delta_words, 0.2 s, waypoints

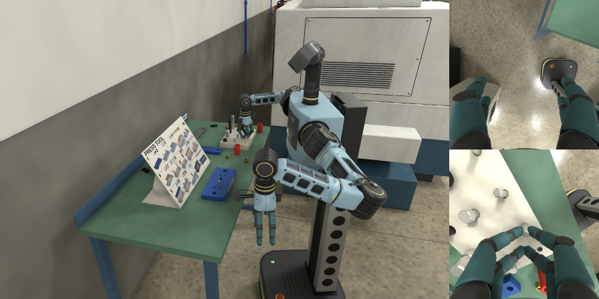R 102 816 1703, 0 100 0, 70 0 -72, 3, tips 19 -8 130, 19 12 130, -19 5 130, -19 -5 130. L 100 657 732, 0 100 0, -2 0 100, 112, tips 19 66 131, 19 -66 131, -19 -66 131, -19 66 131. Base. Camera 1738, -1 47 88, 100 3 0

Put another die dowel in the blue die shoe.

R up 4 near 1 close 3t500524485i500463474m500466473r500533473 L right 0 B500500500
